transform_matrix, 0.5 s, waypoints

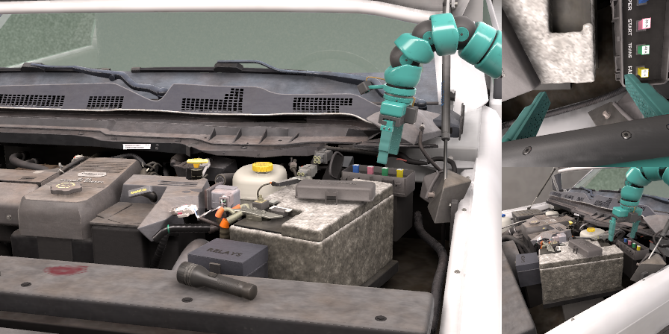R 754 -326 1200, 15 2 -99, -20 -98 -5, 101. Camera 719 1493 1657, 18 -95 -26, -98 -18 -3
matrix: 0.967 -0.203 0.152 0.754 -0.208 -0.978 0.018 -0.326 0.145 -0.049 -0.988 1.200; gripper: 0.101

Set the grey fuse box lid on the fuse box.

matrix: 0.974 -0.066 0.215 0.799 -0.088 -0.992 0.094 -0.214 0.207 -0.111 -0.972 1.209
